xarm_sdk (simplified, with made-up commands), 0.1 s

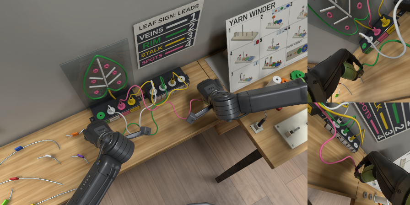R 535 -200 72, 1 -27 -96, 100 -8 3, 1, tips 15 35 124, 16 60 125, 7 44 67, -10 40 59, -21 40 53. L 565 205 73, 2 28 -96, -100 -6 -4, 2, tips 15 -34 124, 16 -59 126, 7 -44 66, -10 -41 59, -21 -41 53. Base. Camera 265 149 858, 40 -19 -90, -45 -89 -1
right.set_servo_cartesian([535.5, -200.4, 71.5, 177.9, 15.7, 84.6])
right.set_gripper_position(13)
right.move_thumb(14.8, 35.1, 124.1)
right.move_index(15.6, 59.6, 125.3)
right.move_middle(6.6, 43.5, 66.6)
right.move_ring(-9.8, 40.2, 59.2)
right.move_little(-21.0, 40.4, 53.1)
left.set_servo_cartesian([564.6, 204.5, 72.9, -177.7, 16.2, -85.8])
left.set_gripper_position(19)
left.move_thumb(15.1, -34.1, 124.2)
left.move_index(16.4, -58.5, 125.5)
left.move_middle(6.6, -44.1, 66.2)
left.move_ring(-9.6, -40.6, 59.1)
left.move_little(-21.4, -40.6, 53.4)
base.move(0.0, 0.0, 0.0)

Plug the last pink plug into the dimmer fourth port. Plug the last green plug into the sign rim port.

right.set_servo_cartesian([559.9, -196.6, 83.0, 177.8, 3.1, 83.6])
right.set_gripper_position(0)
right.move_thumb(15.4, 42.4, 122.1)
right.move_index(16.6, 53.1, 123.4)
right.move_middle(6.6, 44.5, 64.6)
right.move_ring(-10.0, 40.3, 59.1)
right.move_little(-20.6, 40.3, 52.8)
left.set_servo_cartesian([582.4, 199.1, 83.8, -177.3, 3.4, -84.5])
left.set_gripper_position(0)
left.move_thumb(16.1, -41.0, 122.3)
left.move_index(17.2, -52.2, 123.5)
left.move_middle(6.5, -44.0, 65.5)
left.move_ring(-10.6, -41.5, 58.1)
left.move_little(-21.1, -40.1, 53.7)
base.move(0.1, 0.0, 0.0)
